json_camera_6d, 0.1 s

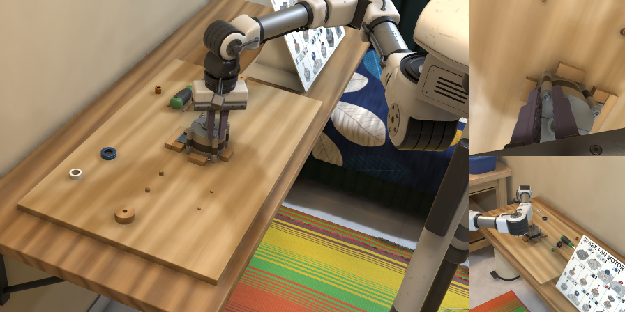R -40 -51 1386, -9 80 60, -98 4 -20, 14. Base. Camera 898, 9 -79 -60
{"arm": {"position": [-0.040, -0.051, 1.386], "rotation": [0.179, 0.605, -0.776, -0.980, 0.036, -0.197], "gripper": 0.014}, "base": [0.000, 0.000, 0.000]}

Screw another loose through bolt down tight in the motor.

{"arm": {"position": [-0.040, -0.051, 1.386], "rotation": [0.657, 0.505, -0.559, -0.747, 0.341, -0.570], "gripper": 0.014}, "base": [0.000, 0.000, 0.000]}
